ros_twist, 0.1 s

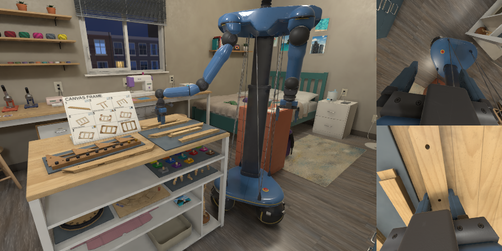R 338 -649 16, 1 1 -100, -49 -87 -1, 40. L 236 205 115, 0 0 -100, 0 -100 0, 94. Base. Camera 1578 124 472, -87 -38 -31, -40 92 -1

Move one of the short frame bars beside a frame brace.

right_twist: {linear: {x: -0.004, y: -0.001, z: -0.004}, angular: {x: 0.00, y: 0.00, z: 0.00}}
right_gripper: {position: 0.052}
left_twist: {linear: {x: 0.000, y: 0.000, z: 0.000}, angular: {x: 0.00, y: 0.00, z: 0.00}}
left_gripper: {position: 0.094}
cmd_vel: {linear: {x: 0.000, y: 0.000}, angular: {z: 0.00}}
